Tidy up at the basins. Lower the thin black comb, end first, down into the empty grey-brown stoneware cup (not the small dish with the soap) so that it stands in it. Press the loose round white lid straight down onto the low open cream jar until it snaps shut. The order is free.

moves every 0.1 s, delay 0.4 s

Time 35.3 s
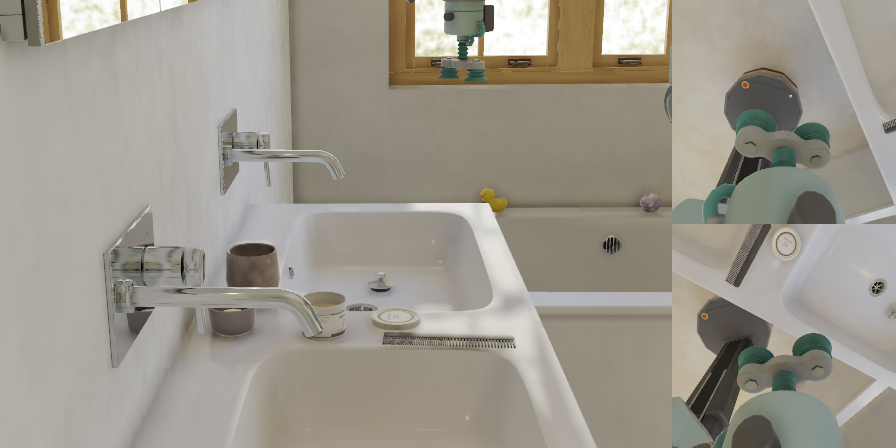C516 R541543596500600500432500573040e605472561 L593564493500600500432500573040e664479482

hold
R499502500500501500500
R498506499500502500500
R496514497500504500500
R493523495500507500500
R490532493500510500500
R487540492500512500500
R486544491500513500500
R485546491500514501500
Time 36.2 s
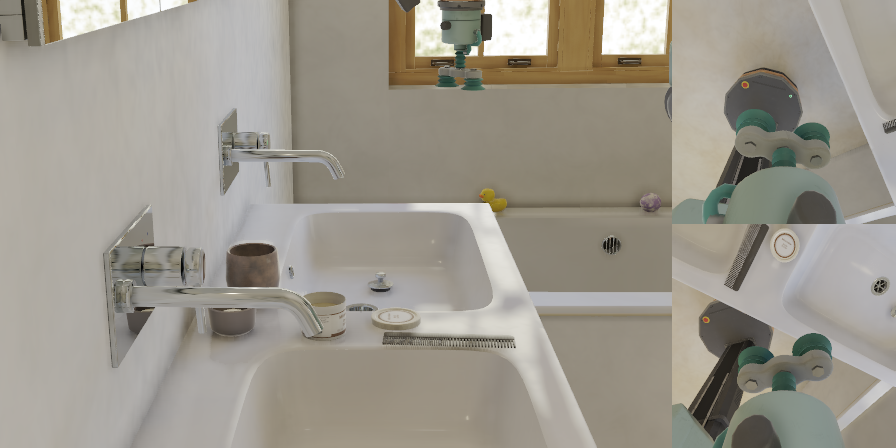C516 R539549595500600500436500577040e602474560 L593564493500600500432500573040e664479482

R485546491501514501500
R485546491500514501500e470523491
R485546491500514501500
R485545491500513500500
R485544490500512500500
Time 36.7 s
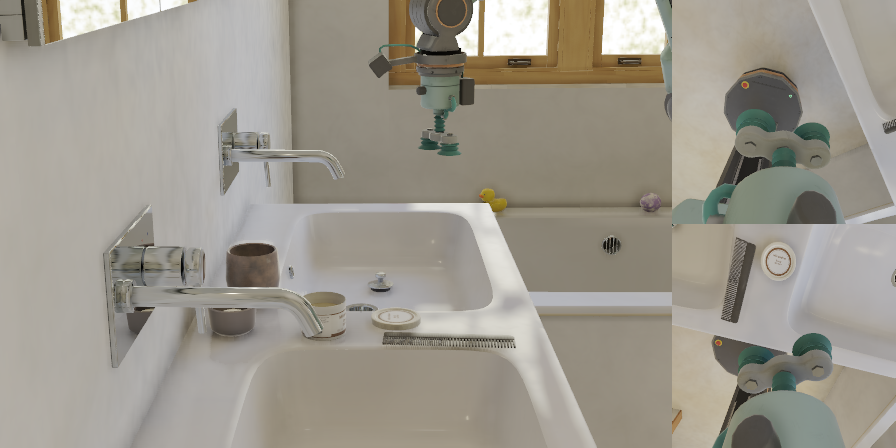C516 R531572591500600500457500590040e587482556 L593564493500600500432500573040e664479482

R485543490500510501500
R486538491500508501500
R488531492500505501500
R491523494500503501500
R494515496
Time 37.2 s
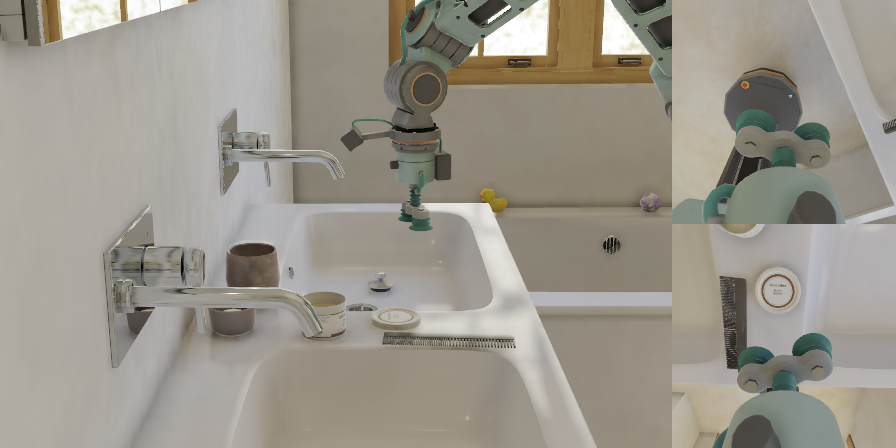C516 R522596586501600500479500598040e572495554 L593564493500600500432500573040e664479482

R497507498
R499502499
hold
hold
R501500500
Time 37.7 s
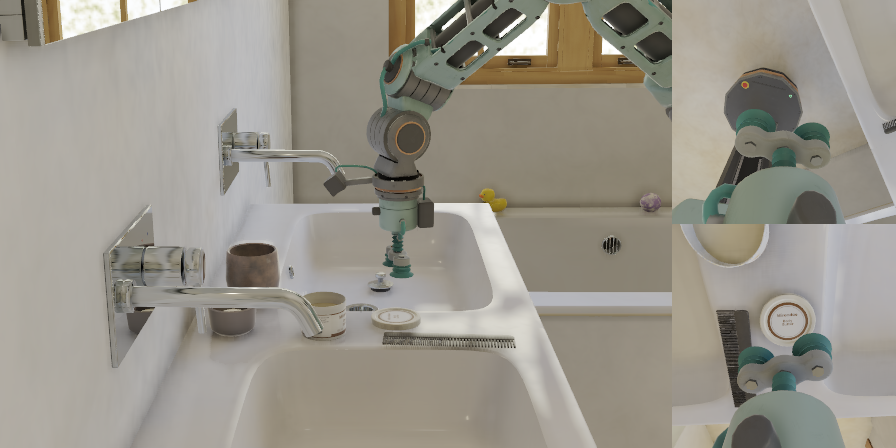C516 R517607584500600501484499599040e566502554 L593564493500600500432500573040e664479482

R501504500
R500509500
R500517500
R501524500
R501528500e488521497
R501527500e489521496
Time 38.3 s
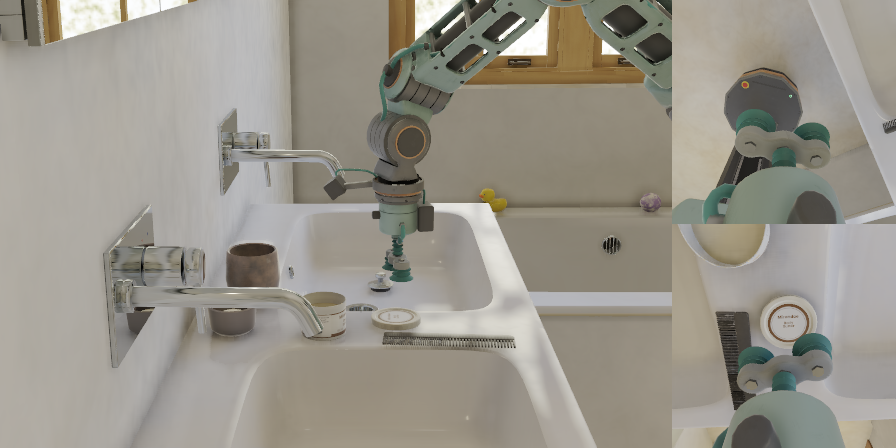C516 R517609583500600500484499599040e564504554 L593564493500600500432500573040e664480482

R501521500e491517498
R501514500e495511499
R500509500e496508500
R500507500
hold
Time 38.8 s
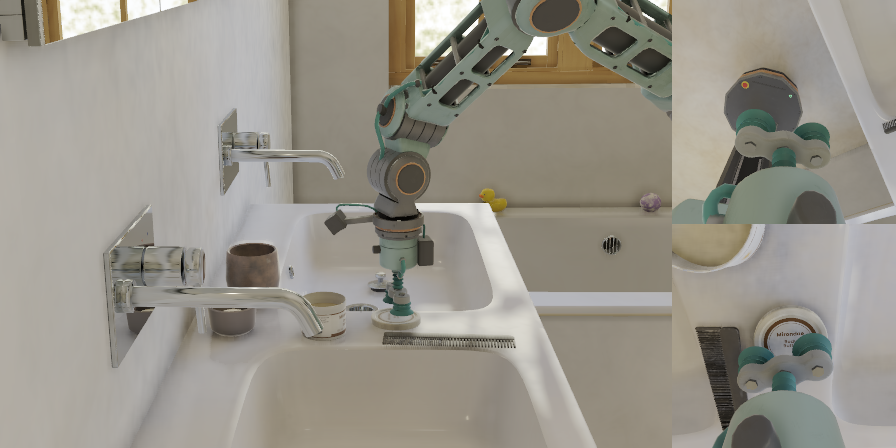C516 R518622583500600500484500599040e560512553 L593564493500600500432500573040e664479482

hold
R500500500500499500460
hold
hold
hold
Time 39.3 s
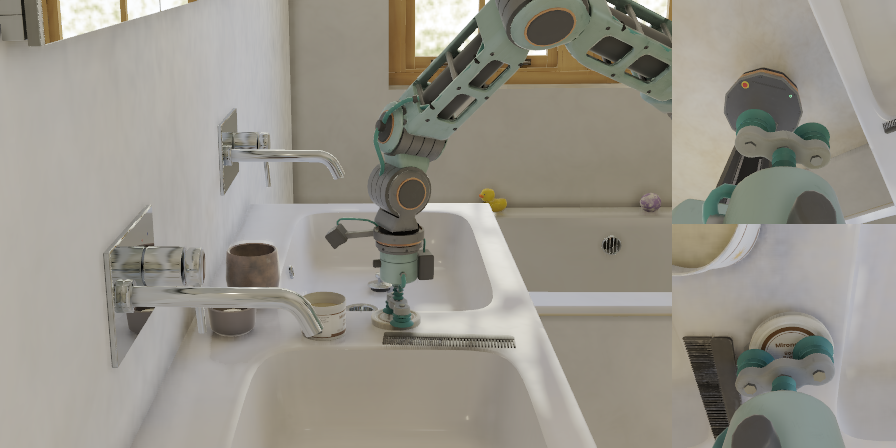C516 R518626583500600500484500599040e558515553 L593564493500600500432500573040e664479482

hold
hold
hold
hold
R500496500
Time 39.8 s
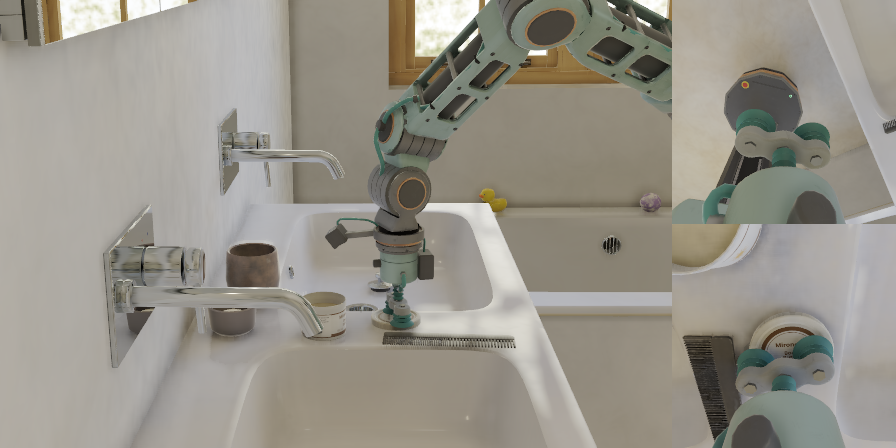C516 R518625583500600501483499599000e558516553 L593564493500600500432500573040e664479482

R500490500
R499480499
R498470499
R496461498
R492457497
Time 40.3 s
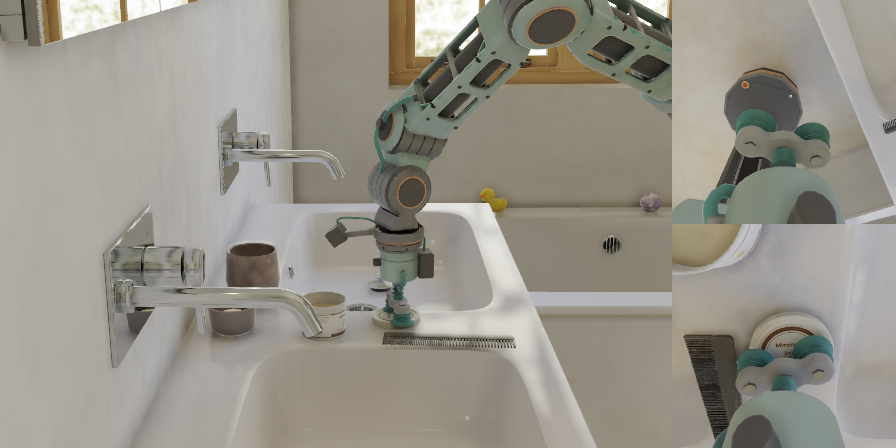C516 R518624583500600501483499599000e559514552 L593564493500600500432500573040e664479482

R482462491
R471471486
R462484482
R458495481498501500500e481512514
R462503483
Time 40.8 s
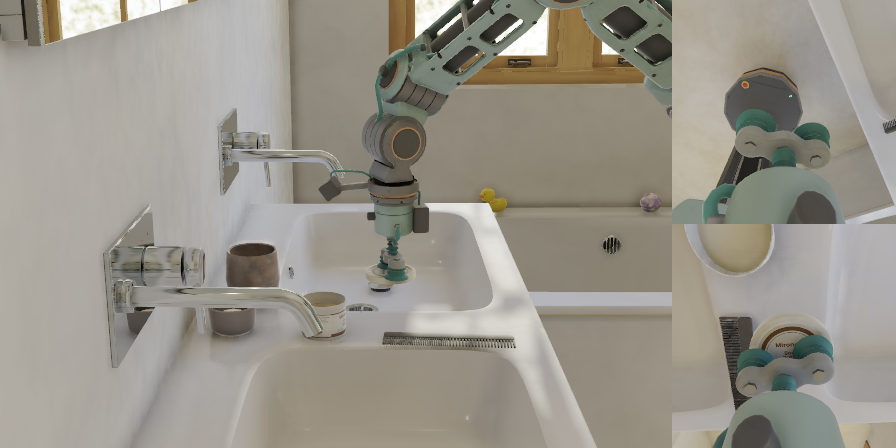C516 R514604582499600501483499599000e565502555 L593564493500600500432500573040e664479482

R471508487
R484510493
R494509497
R499506499
hold
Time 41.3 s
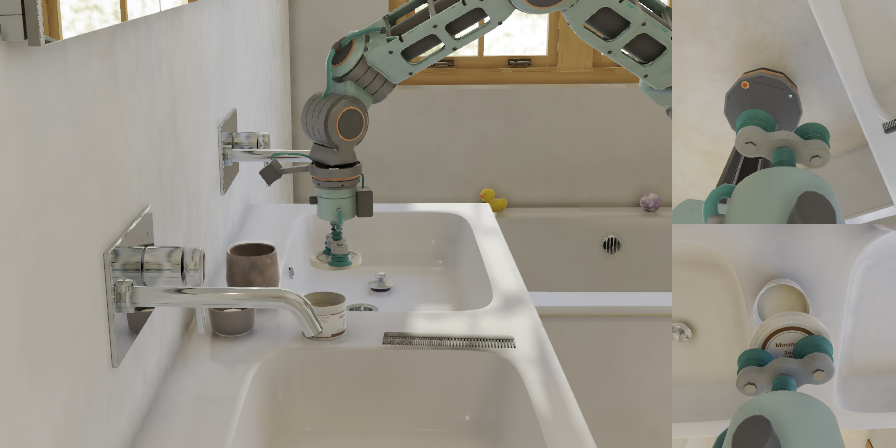C516 R494602574500600501484499599000e558507561 L593564493500600500432500573040e664479482

hold
hold
R501502500498499501500
R501505500498499502500
R502510501498500504500
R502514502498500505500
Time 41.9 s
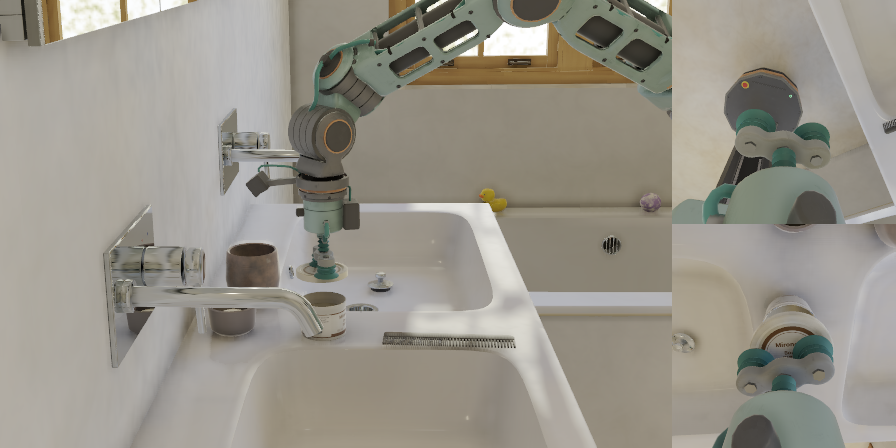C516 R492604573500600501484499599000e556510562 L593564493500600500432500573040e664479482

R502514502498500505500
R502512501499500505500
R501509500499500503500
R500507500
R498504500
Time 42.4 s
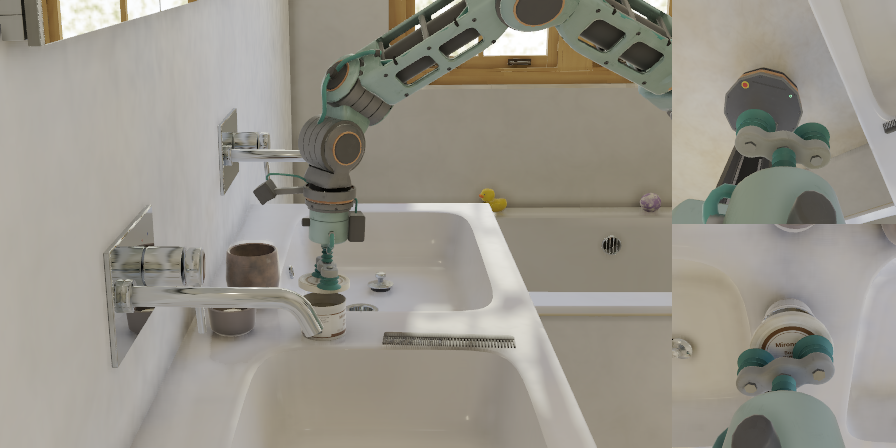C516 R493609574494600499483500599000e556511560 L593564493500600500432500573040e664479482

R497502500
R497501499
R497500499
R498501499500500497500
R498502499500500495500
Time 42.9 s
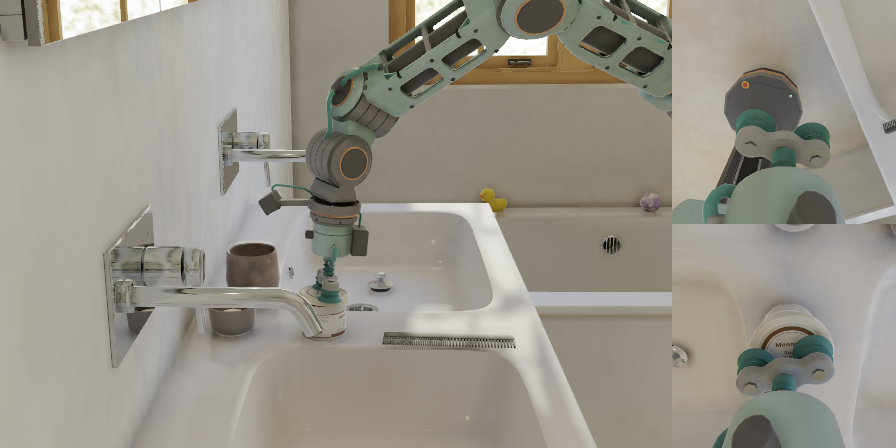C516 R493613574490600499484500599000e556513558 L593564493500600500432500573040e664479482

R498503500500500494500
R499503500500500494500
R500502500500500496500
R500501500
hold
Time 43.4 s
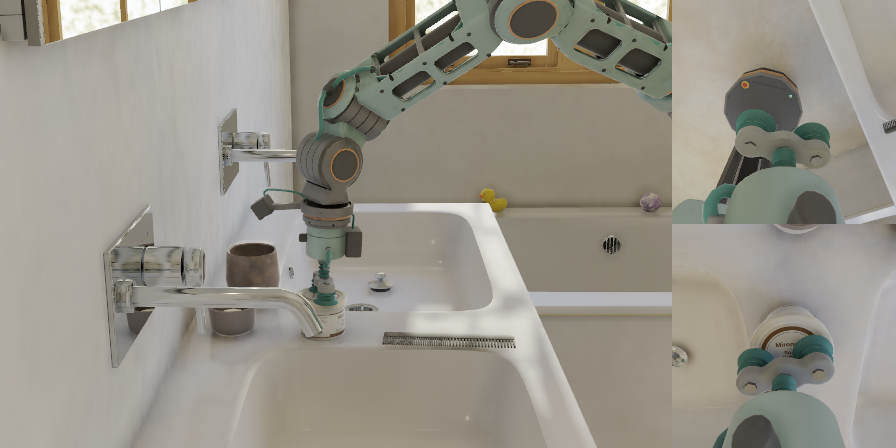C516 R492614573496600499484500599000e554515561 L593564493500600500432500573040e664479482

hold
R500504500500500499530
R500507500
R500511500
R500513500
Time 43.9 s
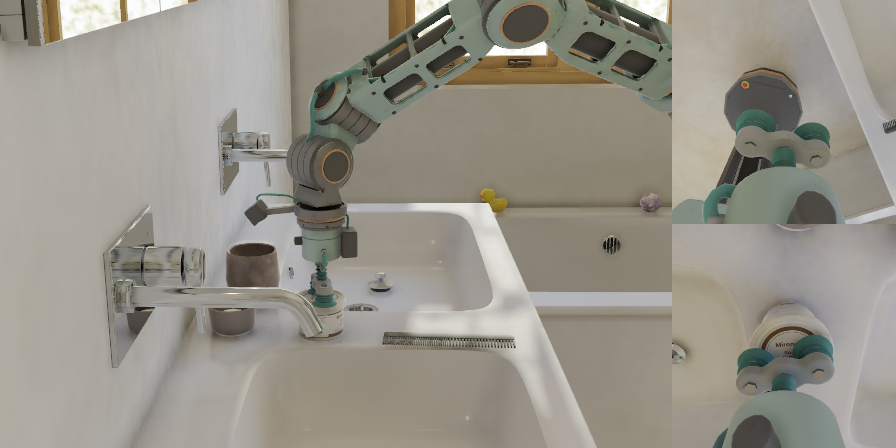C516 R492614573500600500484500599000e552516562 L593564493500600500432500573040e664479482

R499510500
R499513501
R499515501
R500517501
R500519501
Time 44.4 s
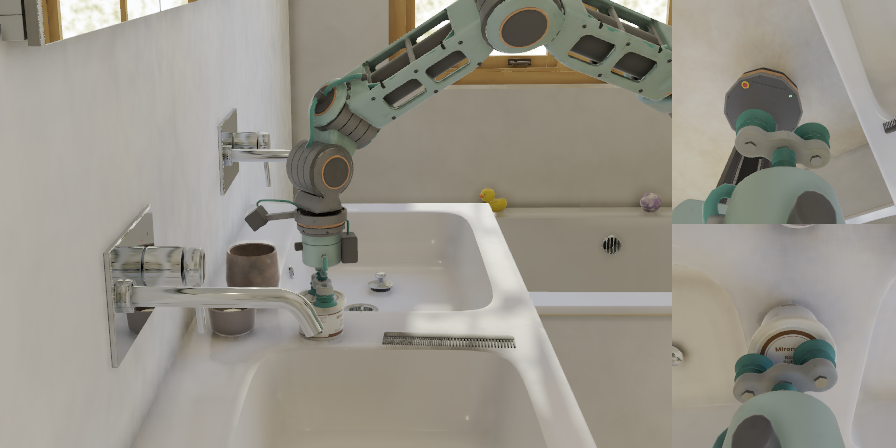C516 R492616573500600500484500599040e552517562 L593563493499600500432500573040e664479482

R500521501
hold
R500522501
hold
hold
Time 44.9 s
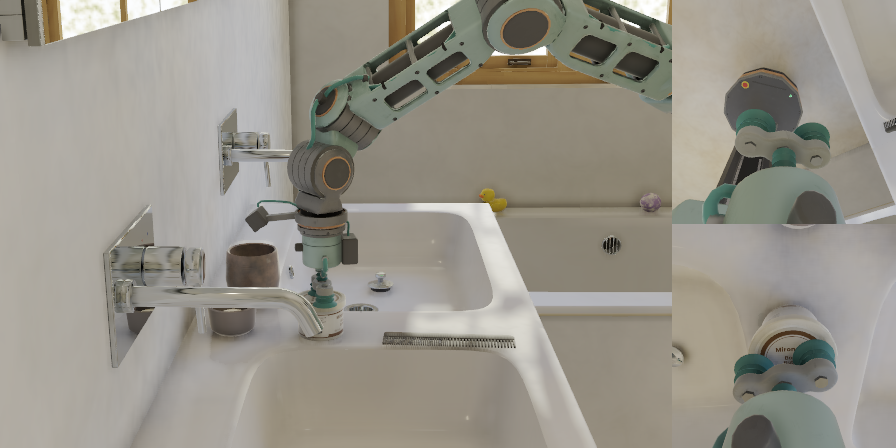C516 R492616573499600500484500599040e551518563 L594563493499600500432499573040e664479482

R500516501
R500509501
R500496501
R500480501
R501464500500497500500
R505458499500494501500
R511471498500489501500e514484492
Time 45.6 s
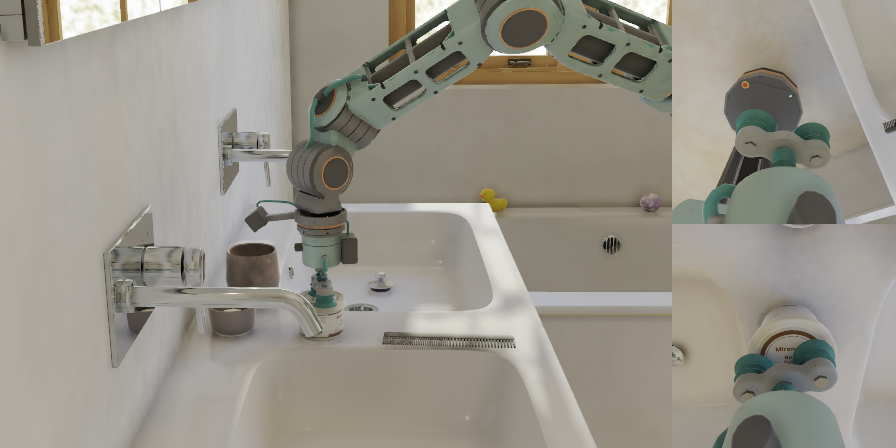C516 R492616573501600500484500599040e552517563 L593564493500600500432500573040e664479482

R514489498500484500500
R514500498500481499500
R514502498500481499500
R516502498500481500500
R517501498500481500500
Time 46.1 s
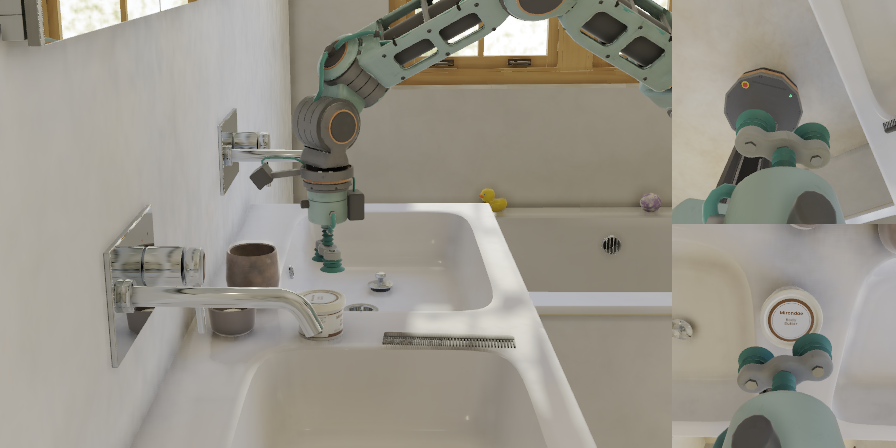C516 R495601573500600500472500596040e557508561 L593563493500600500432500573040e664479482

R516501498500481500500
R515502498500481500500
R515502498501481500500
R516502498500481500500
R516502498500481500500
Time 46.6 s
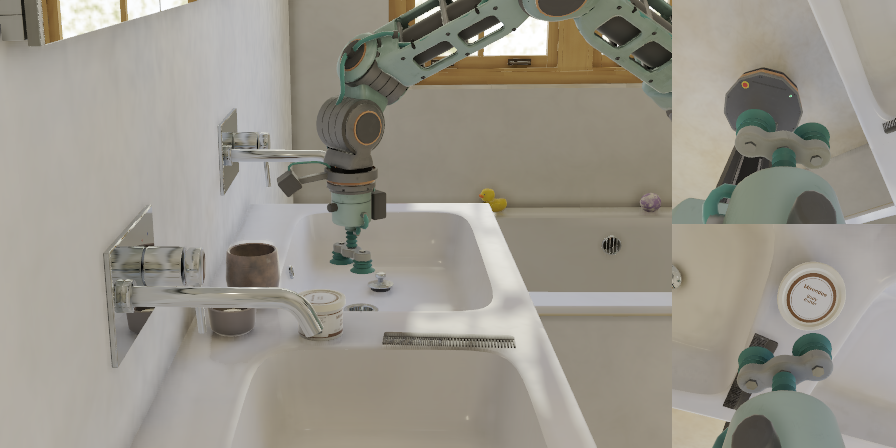C516 R504602571500600500437500578040e563507552 L593563493500600500432500573040e664480482

R516501498500481500500
R516501498500481500500e510505485
R516502498500481500500
R517506497501481500500
R520510497501482500500
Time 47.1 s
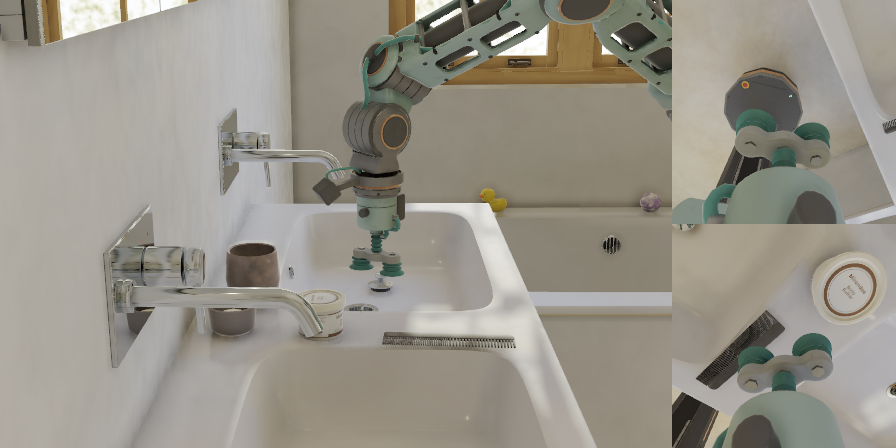C516 R511603570500600500416500554040e567508547 L593564493500600500432500573040e664480482

R522515497500484499500
R523519498500487499500
R517517499500491500500
R511511499500495500500
R506506499
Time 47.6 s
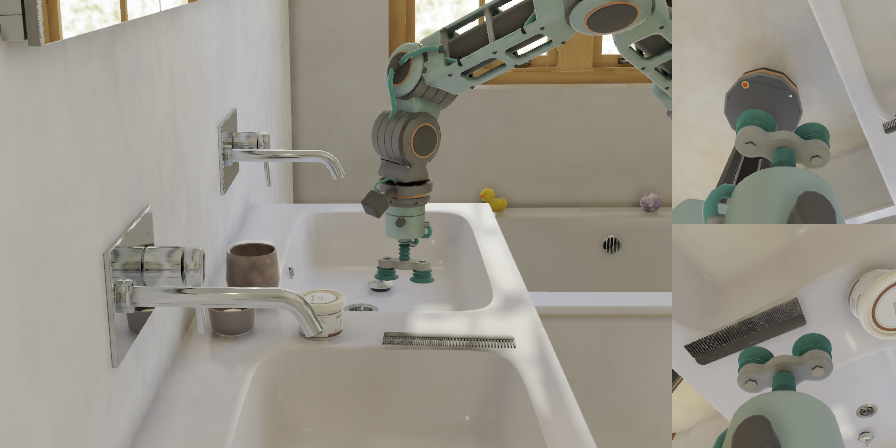C516 R520606568499600500403499523040e573510538 L593564493500600500432500573040e664479482

hold
hold
hold
R500503500
R499507500
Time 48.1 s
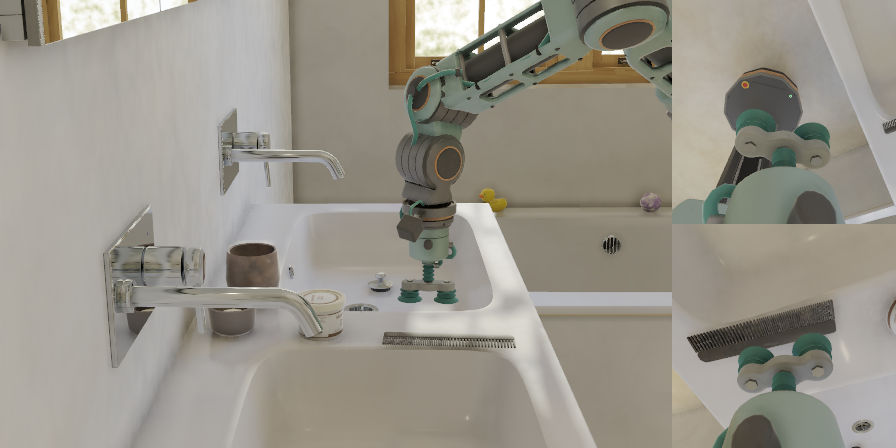C516 R527612566500600500401500511040e575515534 L593564493500600500432500573040e664479482

R499515500
R499521500
R499523500500499500500
R500522500
R500517500
R500511500
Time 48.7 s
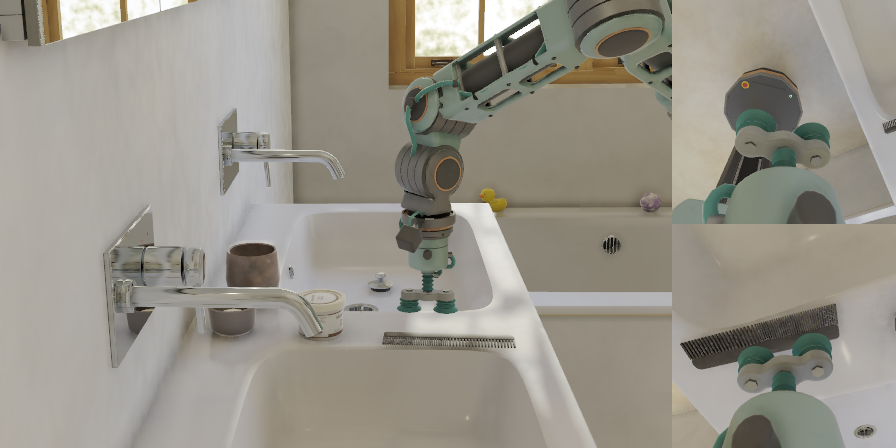C516 R526618566500600500401500511040e573518534 L593564493500600500432500573040e664479482

R500507500
R500506500
hold
hold
R501501500500500500460
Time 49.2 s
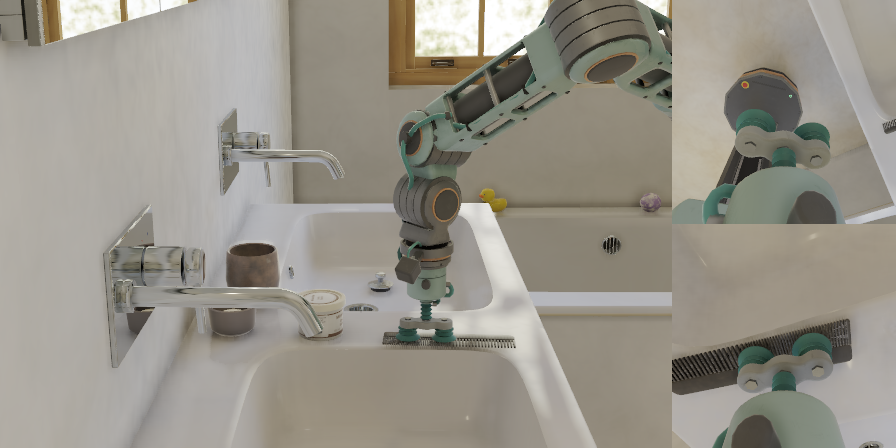C516 R526626566500600500401500511040e571523534 L593564493500600500432500573040e664479482

hold
hold
hold
hold
hold
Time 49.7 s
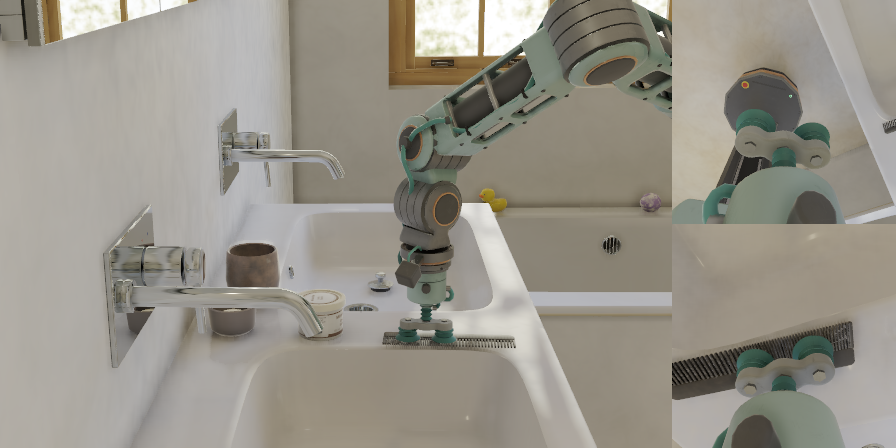C516 R526627566500600500401500511040e570524533 L593564493500600500432500573040e664479482

hold
hold
R500496500
R499489500e504496499
R499479500
R498470501500500502500
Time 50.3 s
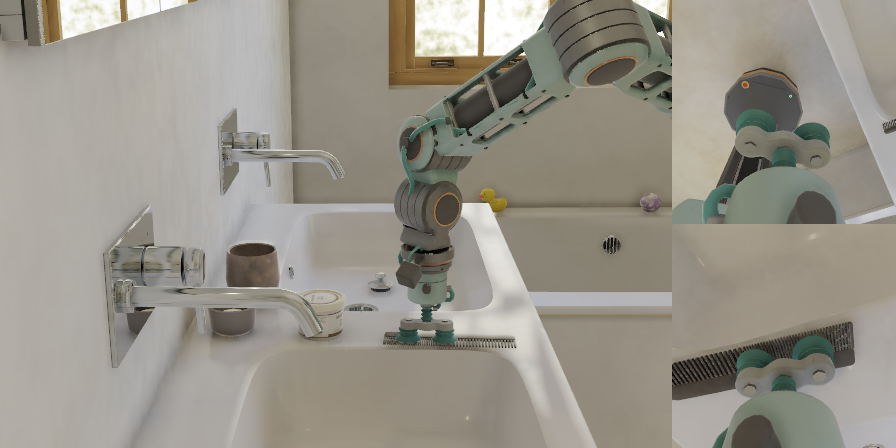C516 R526627566500600500401500511000e570524533 L593564493500600500432500573040e664479482

R491462505501500506500
R483460510501500511500
R476466513501500515500
R473473516501500517500
R471477516501500518500
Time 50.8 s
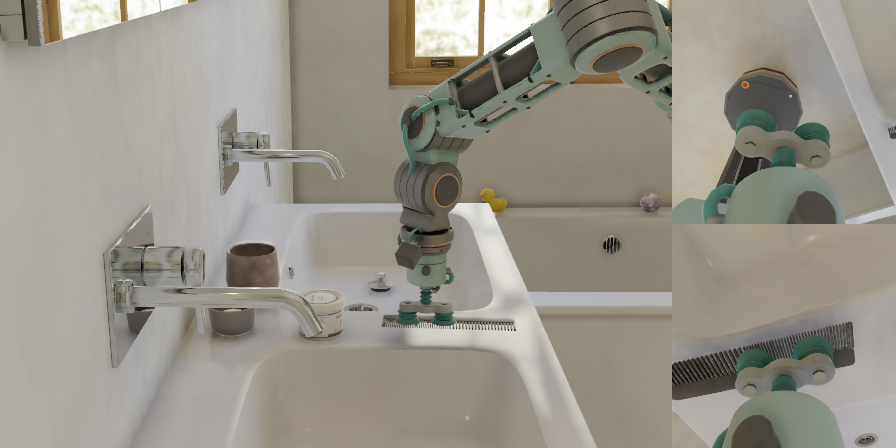C516 R525617567498600500401498511000e575517533 L593564493500600500432500573040e664480482

R471477516501500519500e504499498
R472478516502500519500
R472477516502500519500
R472477516501500518500
R472477517501500518500
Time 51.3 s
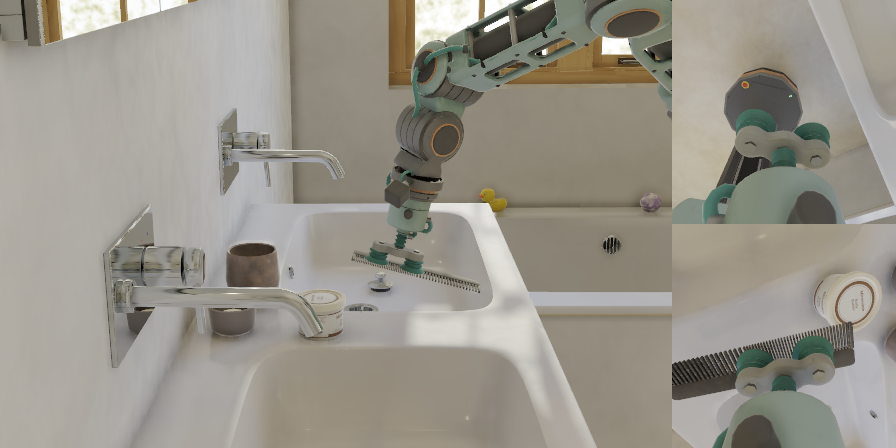C516 R513601575470595503405470510000e578511534 L593564493500600500432500573040e664480482

R471478517501500519500
R472478516501500519500
R472478515501500519500
R472477516501501519500
R472477516501501519500e491511500
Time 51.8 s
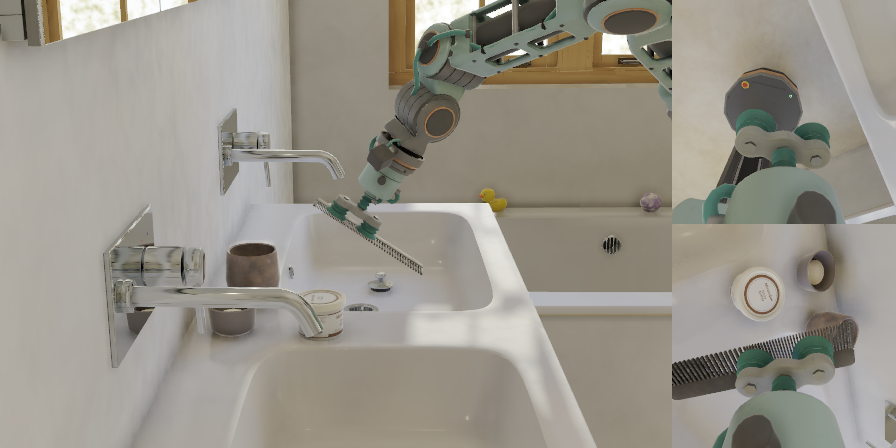C516 R498588584440580507421440508000e577511535 L593564493500600500432500573040e664480482

R472477516502500519500e489513501
R472479516502500518500e487514503
R472481516501500518500
R471486516501500518500
R471492517501500518500
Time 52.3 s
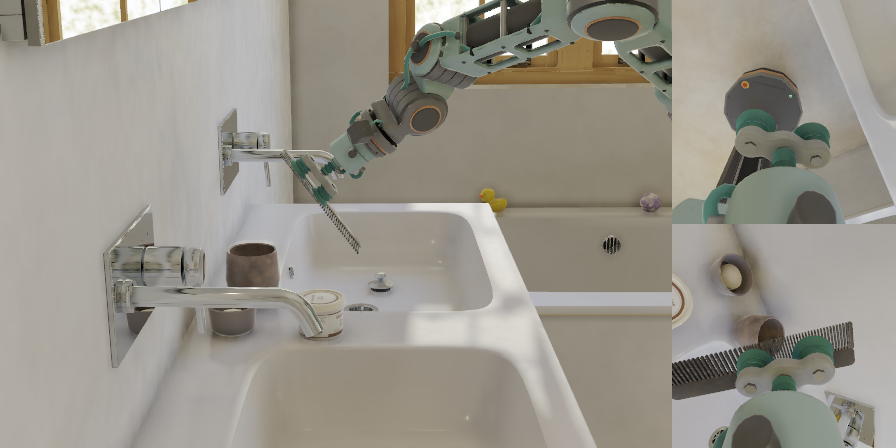C516 R484576594417555510446416506000e573515536 L593564493500600500432500573040e664479482

R473499515501500516500
R477504513501500513500
R484506509501500509500
R490505506500500506500
hold
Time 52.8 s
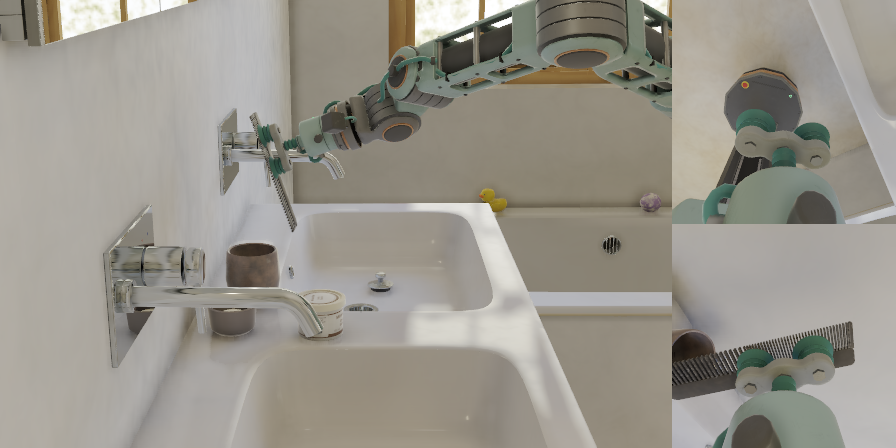C516 R469568603404526511475403503000e564524540 L593564493499600500432500573040e664480482

hold
hold
R498504500
R495509500
R493516500
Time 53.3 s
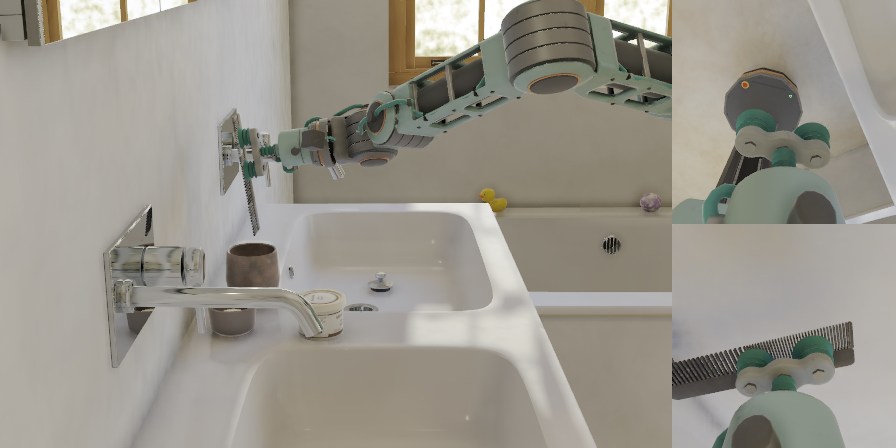C516 R462570607402514511486401502000e559528544 L593564493500600500432500573040e664480482

R492522500
R495527500
R498530500
R500532500
R501531500
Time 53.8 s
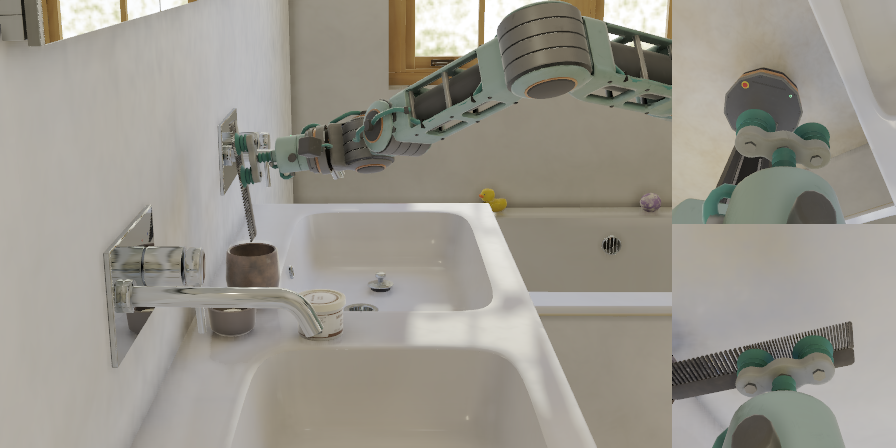C516 R461574607402514511486401502000e558530545 L593564493500600500432500573040e664480482

R501527500
R500522500
R500515500
R500509500
hold
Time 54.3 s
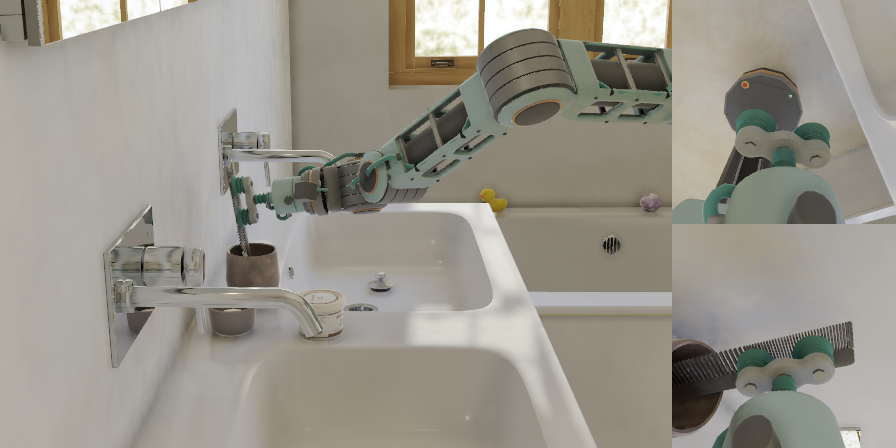C516 R460591607402514512487401502000e553540549 L593564493500600500432500573040e664480482

R500503500
hold
hold
R500503500500500499530
hold
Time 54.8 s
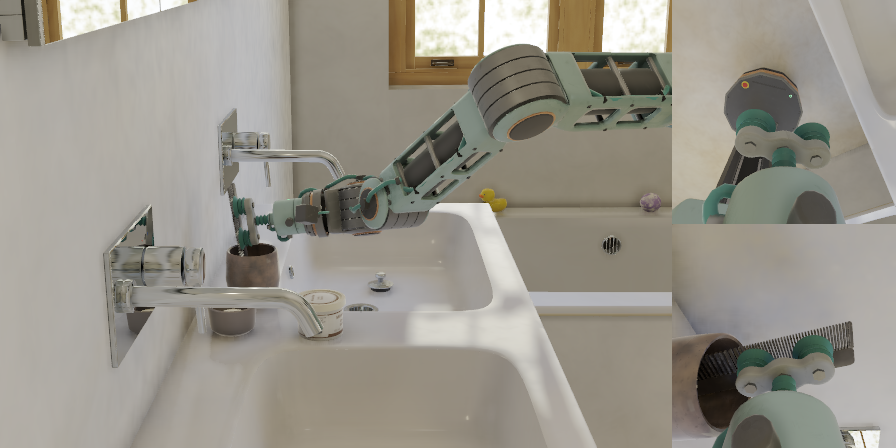C516 R460596607402513512487401502000e551543550 L593564492499600500432500573040e664479482

hold
hold
hold
hold
R502498500
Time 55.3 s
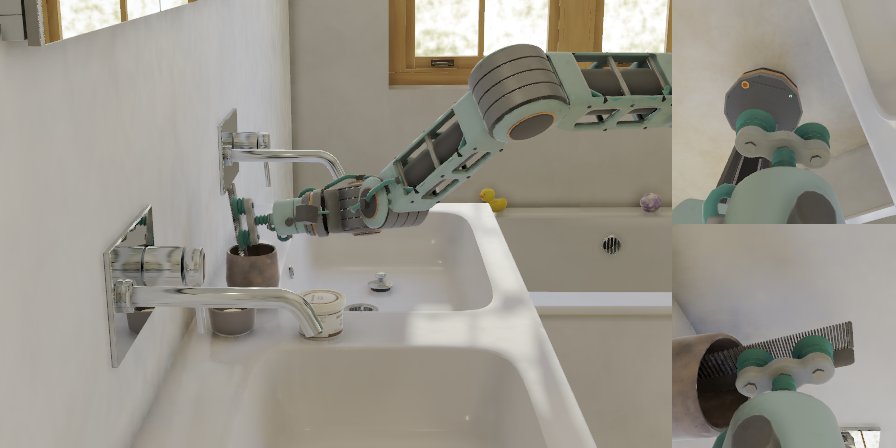C516 R460596607402514512486401502040e552543550 L593564493500600500432500573040e664480482

R505498500
R510497499
R517495498
R524492498e509491489
R531488498
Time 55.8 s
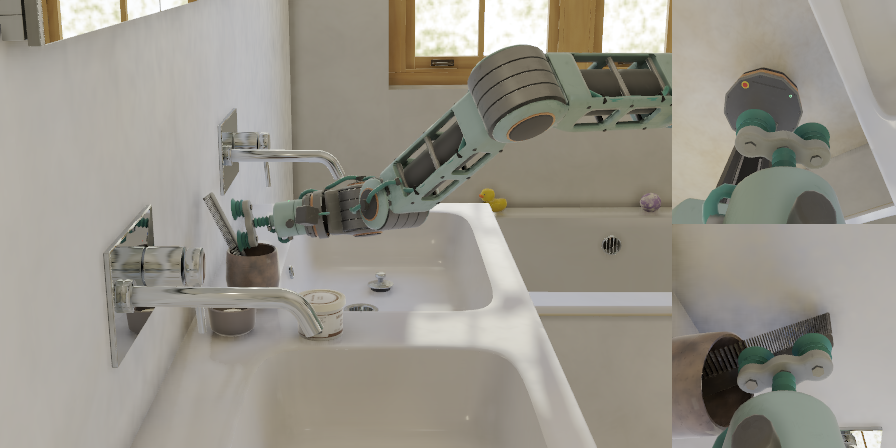C516 R460596607402514512486401502040e552543550 L593564493500600500432500573040e664480482

R534484497
R535484498
R532485498501500500500
R526487498
R519491498
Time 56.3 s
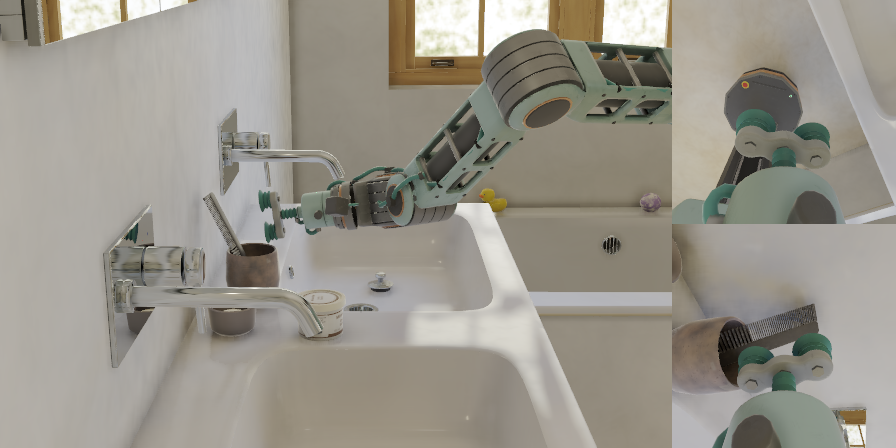C516 R472592606402514512486401502040e555538546 L593564493500600500432500573040e664479482

R512494499
R506497500
hold
hold
hold
